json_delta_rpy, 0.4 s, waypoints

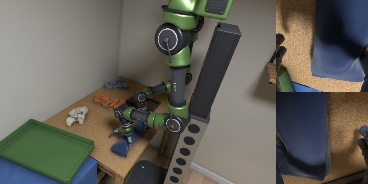R 247 -29 38, 26 -3 -96, 96 -13 26, 124, tips 0 -71 146, 12 70 147, -12 70 147. L 276 175 39, 26 -4 -97, -96 13 -26, 124, tips 0 71 146, 12 -70 147, -12 -70 147. Base. Camera -36 956 939, 25 -81 -52, -92 -37 13

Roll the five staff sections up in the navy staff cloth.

{"right": {"position": {"x": 1.1, "y": -0.3, "z": -0.5}, "rotation": {"roll": 0.0, "pitch": -0.1, "yaw": 0.0}, "grip": 0.97, "thumb": {"thumb_x": 0.0, "thumb_y": 0.2, "thumb_z": 0.2}, "index": {"index_x": 0.0, "index_y": -0.1, "index_z": 0.1}, "middle": {"middle_x": 0.0, "middle_y": -0.6, "middle_z": -0.4}}, "left": {"position": {"x": 0.9, "y": 0.1, "z": -0.4}, "rotation": {"roll": 0.0, "pitch": -0.1, "yaw": 0.0}, "grip": 0.97, "thumb": {"thumb_x": 0.0, "thumb_y": -1.9, "thumb_z": 0.6}, "index": {"index_x": 0.0, "index_y": 0.6, "index_z": 0.0}, "middle": {"middle_x": 0.0, "middle_y": 0.6, "middle_z": 0.0}}, "base": {"forward": -0.1, "left": 0.0, "turn_left": 0.0}}
